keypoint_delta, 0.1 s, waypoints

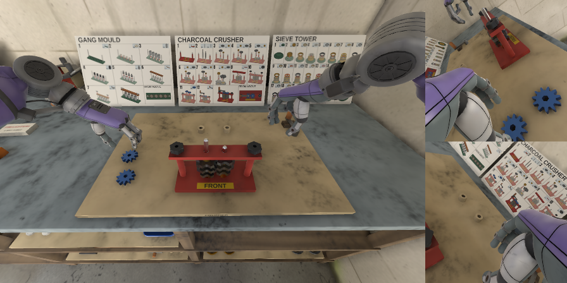R 185 255 315, -1 100 -2, -44 1 90, 38, tips 15 21 124, 24 75 125, 6 74 125, -10 40 66. L -271 329 320, 0 100 0, -100 0 -7, 51, tips 15 -14 124, 24 -80 126, 7 -80 125, -10 -40 66. Base. Head 0 45. Camera 407, 0 71 71, 100 0 0

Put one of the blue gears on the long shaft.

R554530546519501519490501484t500502500i500498500m500498500r499500500 L499510499495500501504500503t500500500i500500500m500500500r499500500 B500500500 E499500
